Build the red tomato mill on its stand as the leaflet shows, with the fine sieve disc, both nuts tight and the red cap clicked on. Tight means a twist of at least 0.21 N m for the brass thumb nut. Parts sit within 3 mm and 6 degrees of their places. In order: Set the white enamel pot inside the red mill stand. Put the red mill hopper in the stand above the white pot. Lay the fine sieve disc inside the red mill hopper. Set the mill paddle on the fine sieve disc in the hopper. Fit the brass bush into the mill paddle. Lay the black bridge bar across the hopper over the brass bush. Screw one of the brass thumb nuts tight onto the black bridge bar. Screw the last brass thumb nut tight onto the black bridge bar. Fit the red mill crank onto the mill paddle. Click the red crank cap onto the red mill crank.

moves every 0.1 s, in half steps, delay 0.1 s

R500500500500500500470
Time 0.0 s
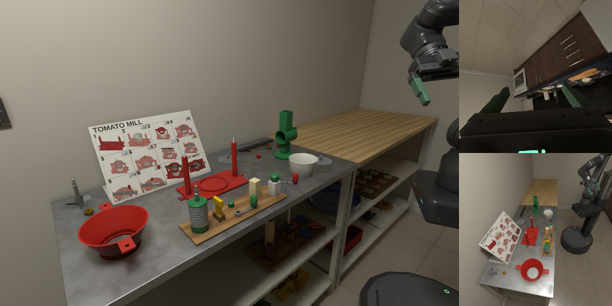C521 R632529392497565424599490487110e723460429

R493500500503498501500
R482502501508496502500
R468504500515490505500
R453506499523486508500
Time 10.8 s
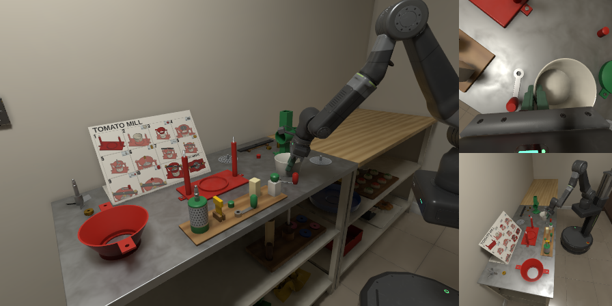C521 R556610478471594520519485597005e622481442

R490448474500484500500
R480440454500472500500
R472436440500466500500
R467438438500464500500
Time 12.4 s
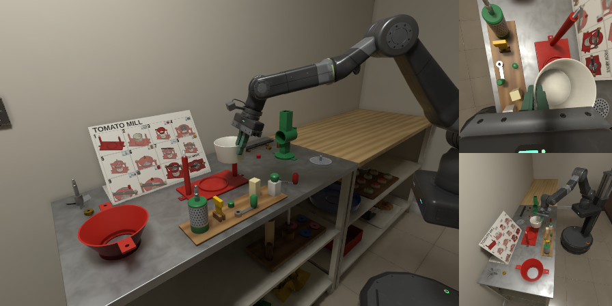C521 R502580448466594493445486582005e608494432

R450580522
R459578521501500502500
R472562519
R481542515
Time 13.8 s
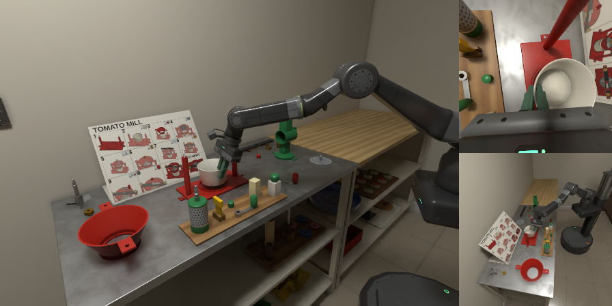C521 R487604454466594492443486581005e593518435

hold
R503498501
R501500502
R498504501
R498506501
R500506500
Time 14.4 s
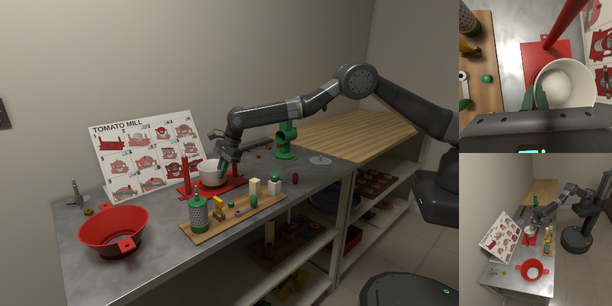C521 R487604454466594492443486581005e592519435

R502504499
R503506501
R503506501
R503506501
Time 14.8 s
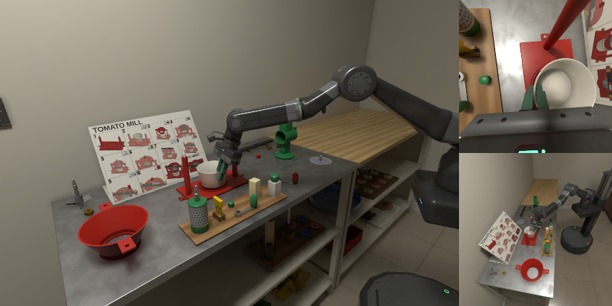C521 R486606453466594492443486581005e592520435

R503506501
R503506501
hold
hold
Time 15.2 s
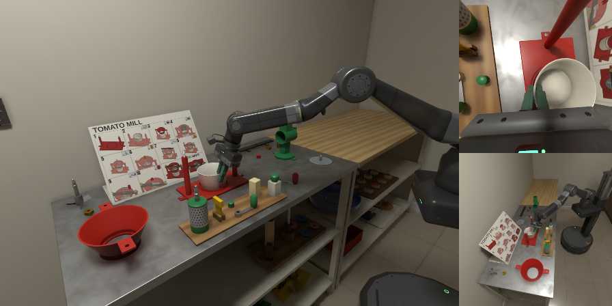C521 R486608453465594493443485581005e591521435

hold
R503500501500500500531
hold
hold
hold
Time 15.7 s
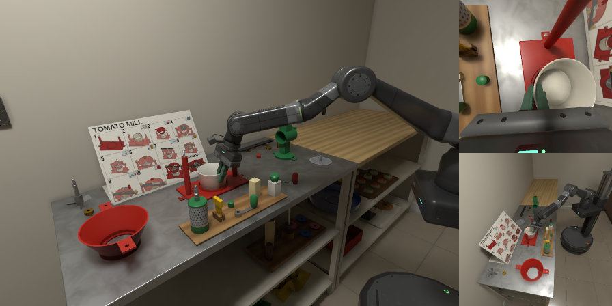C521 R486608453466594493443485581016e591521435

hold
hold
R505488501
R511474503
R521454504
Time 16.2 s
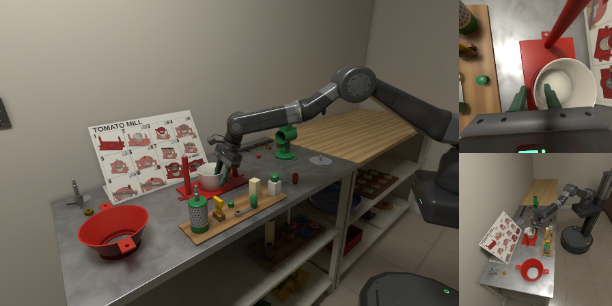C521 R486608453466594493443485581036e592521435

R530436504
R540422502
R552418498
R563422494
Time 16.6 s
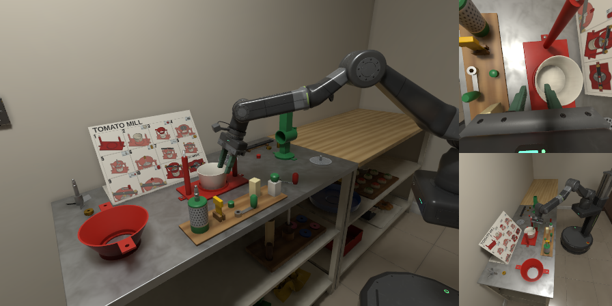C521 R492595454465593493443485581036e598509435

R573430490
R580440491
R586450490
R593458488
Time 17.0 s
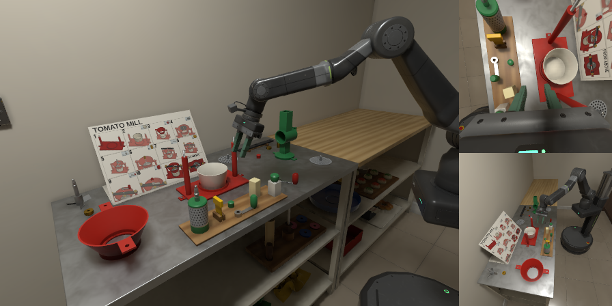C521 R507580452465593493443485581036e612490434

R595462489
R593466490
R589470490
R576476491
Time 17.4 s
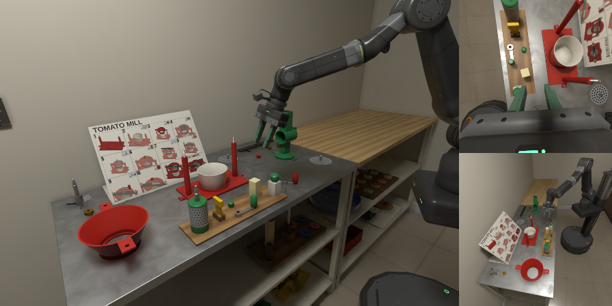C521 R527572450465593493443485581036e629475432

R553482492
R532488495
hold
hold
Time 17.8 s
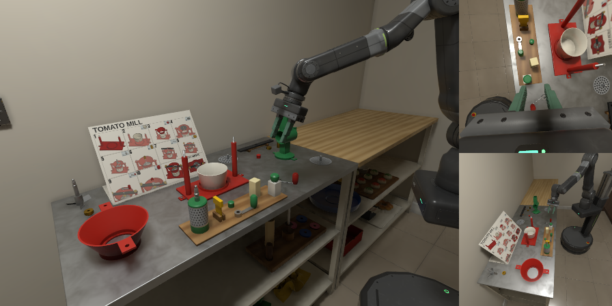C521 R539568448465593493443485581036e639468431

hold
hold
hold
B501503499
B504507498
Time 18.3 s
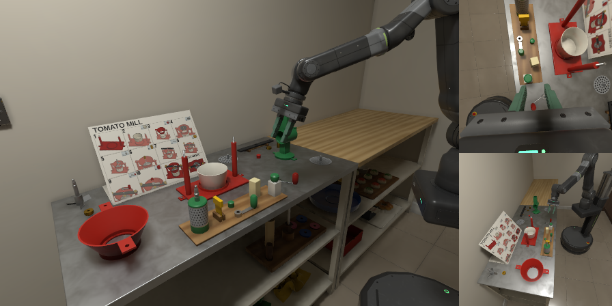C521 R540568448466594493443485581036e639468431

B507513497
B509518496
B512524494
B515528493
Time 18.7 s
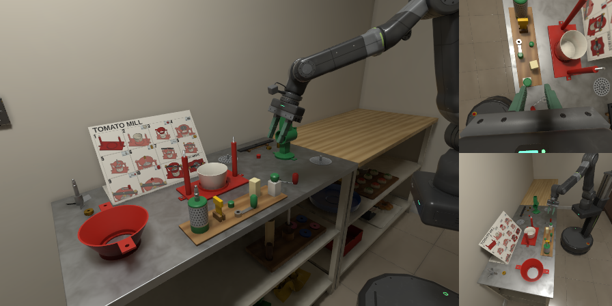C521 R535567446465594493444485582036e635468428

B517533492
B519537491
B522542490
B524546489
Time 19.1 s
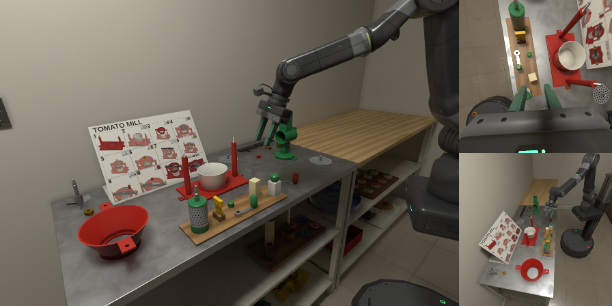C521 R523567441465594494446485583036e622468421

R502500499 B525549488
B527552487
B529555486
B531558486
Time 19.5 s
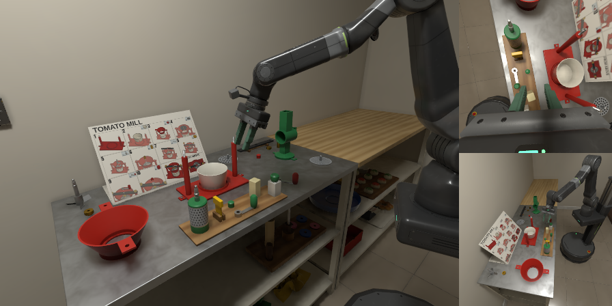C521 R505568433465594495449485585036e603468409

B532560485
B532562485
B533563484
B534563484
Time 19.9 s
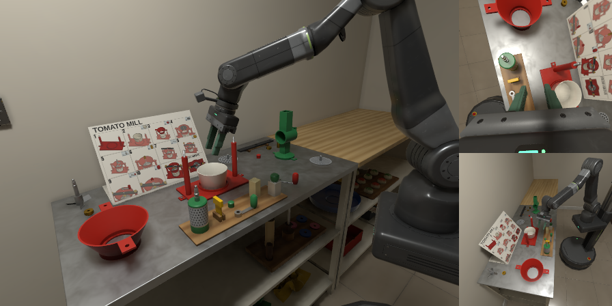C521 R481568425465594497453485587036e578468397

B534564484
B533564484
B533564484
B533563485
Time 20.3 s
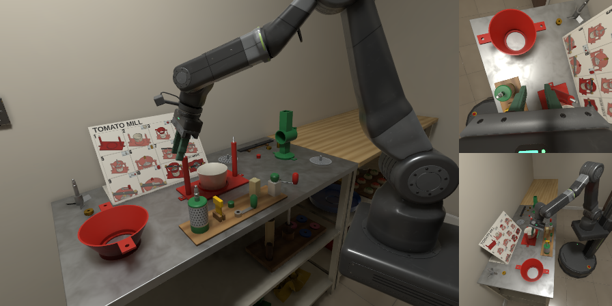C521 R455568417465594498457485589036e551468384

B533562485
B532560485
B530558486
B528555487
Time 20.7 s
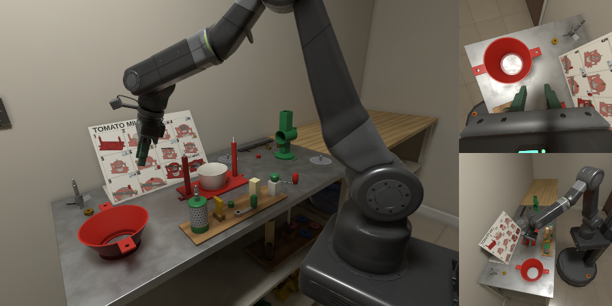C521 R430568411465594500462485591036e524468374

B527552487
B526549488
B524545489
B521541490
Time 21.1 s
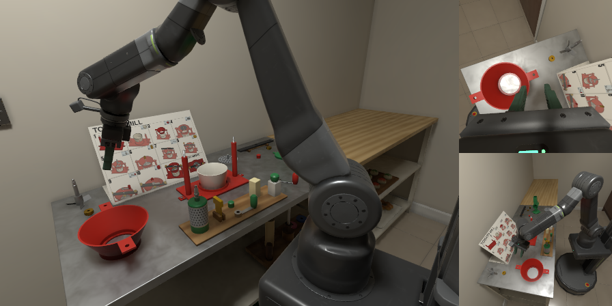C521 R408568406465594502465485593036e501468366

B519537490
B517533492
B515528493
B512523494
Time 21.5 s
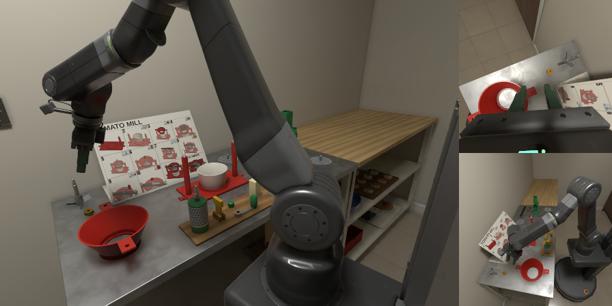C521 R393568404465594503468485594036e484468360

B509518495
B506513497
B504507499
hold
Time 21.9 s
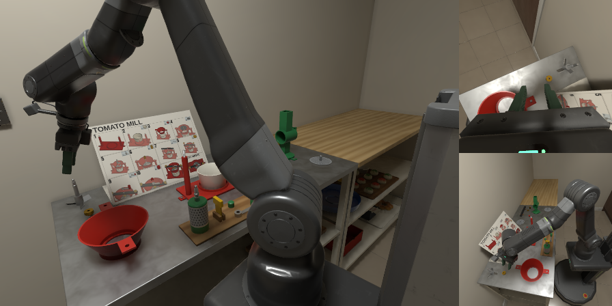C521 R385568403465594503469485594036e476468358

hold
hold
hold
R510502498499506499500
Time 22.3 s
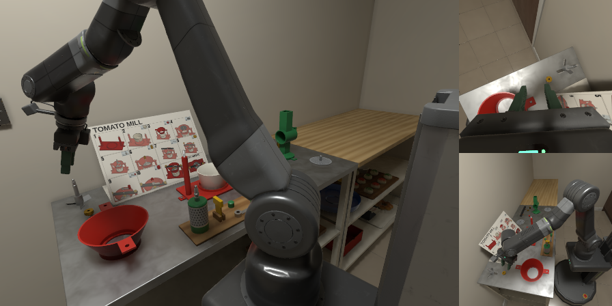C521 R385568403465594503469485594036e475468358

R520504497497512497500
R528508493494520495500
R536512490491528492500
R542514490490532493500
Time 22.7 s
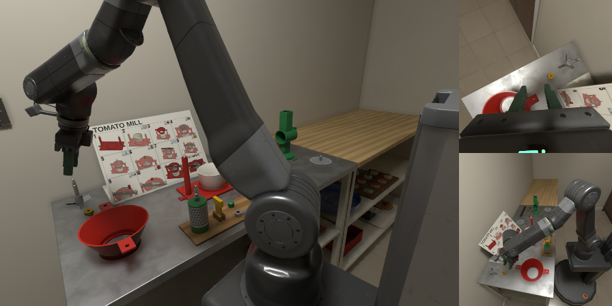C521 R388569402468595504478489597036e476468357

R544516489490532493500
R544516489488532492500
R544516489487532493500
R544516489487534496500
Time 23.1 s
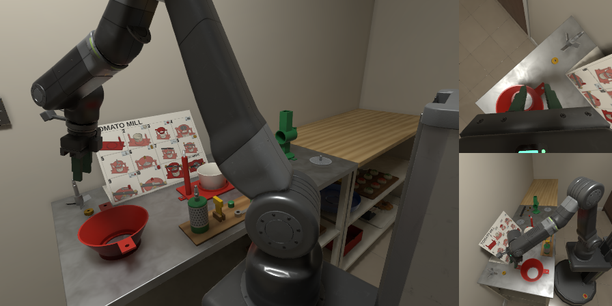C521 R397573400474597503502497600036e479466356

R544514489487534496500
R544514489487532496500
R542516487486532498500
R542516487486532498500
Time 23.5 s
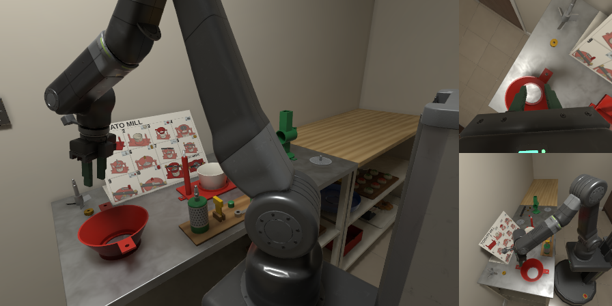C521 R406576397477597500527507596036e482465356

R541514489486532498500
R541514489486532500500
R541514489487534502500
R541514489487534502500
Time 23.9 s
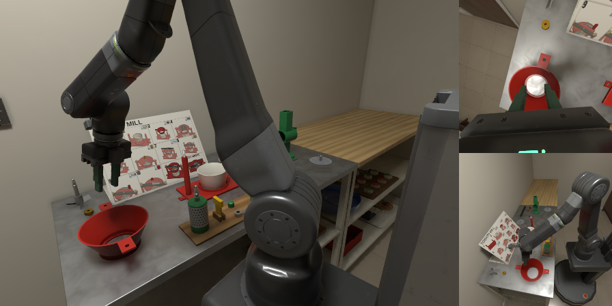C521 R415580395477597495550516585036e486463356

R539516487486532503500
R539516487486532503500
R541514489487532505500
R541514489487532505500
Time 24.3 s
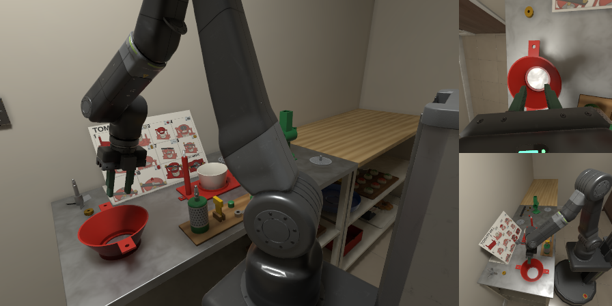C521 R423584392473596491569525567036e490462355

R538514489489534506500
R538514489489534506500
R539514490488532507500
R538514492489532509500
